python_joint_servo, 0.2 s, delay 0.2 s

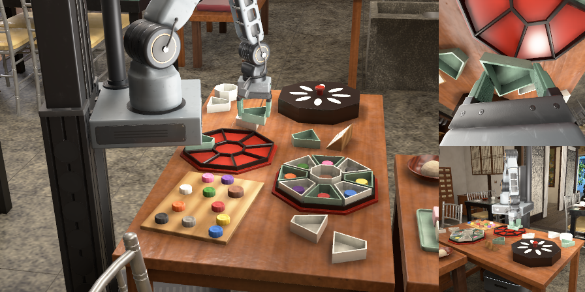R joints -35 37 128 1 15 -44, 340 198 94, 0 1 -100, -98 21 0, 73. Torso joints 545. Base. Camera 192 -1629 834, 2 91 -42, 100 -3 -2
arm.servo_j([-0.612, 0.647, 2.225, 0.025, 0.264, -0.773])
arm.gripper.move(0.073)
torso.move(0.545)
base.move(0.000, 0.000, 0.000)

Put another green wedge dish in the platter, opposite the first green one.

arm.servo_j([-0.339, 0.625, 2.378, -0.011, 0.135, -0.958])
arm.gripper.move(0.067)
